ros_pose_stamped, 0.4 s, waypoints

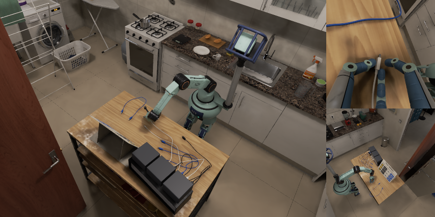R 437 -265 19, -40 -51 -76, -77 64 -2, 20, tips 0 -21 147, 17 10 147, -11 9 144. Base. Camera 1480 641 1574, -56 -41 -72, -64 77 6
pose: {position: {x: 0.4370, y: -0.2655, z: 0.0188}, orientation: {x: 0.396, y: -0.851, z: 0.154, w: 0.310}}
gripper: {position: 0.0201}
thumb: {thumb_x: 0.0000, thumb_y: -0.0205, thumb_z: 0.1467}
index: {index_x: 0.0167, index_y: 0.0098, index_z: 0.1468}
middle: {middle_x: -0.0112, middle_y: 0.0087, middle_z: 0.1443}
base: {forward: 0.0000, left: 0.0000, turn_left: 0.000}

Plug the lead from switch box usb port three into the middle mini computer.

pose: {position: {x: 0.4367, y: -0.2665, z: 0.0095}, orientation: {x: 0.396, y: -0.850, z: 0.156, w: 0.312}}
gripper: {position: 0.0106}
thumb: {thumb_x: 0.0000, thumb_y: -0.0148, thumb_z: 0.1467}
index: {index_x: 0.0091, index_y: 0.0052, index_z: 0.1470}
middle: {middle_x: -0.0137, middle_y: 0.0080, middle_z: 0.1472}
base: {forward: 0.0000, left: -0.0001, turn_left: 0.000}
